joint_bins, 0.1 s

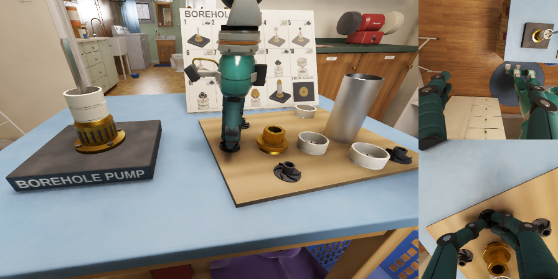R joints 108 50 -95 102 90 -68 90, 478 -92 33, 0 1 -100, 96 -27 -1, 8, tips 0 -13 144, 12 13 146, -12 11 146. L joints 34 138 0 68 -47 116 -96, 342 508 492, 0 0 -100, 0 -100 0, 126, tips 0 75 145, 12 -74 147, -12 -74 147. Torso joints 414. Base. Head -8 31. Camera 189 -12 207, 85 -11 -52, -13 -99 0

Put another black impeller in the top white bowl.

128 128 128 128 128 128 128 0 128 127 129 128 129 129 128 129 129 128 128 128 128 128 128 128 255 128 128 128 128 128 128 128 128 128 128 128 128 128 128 128
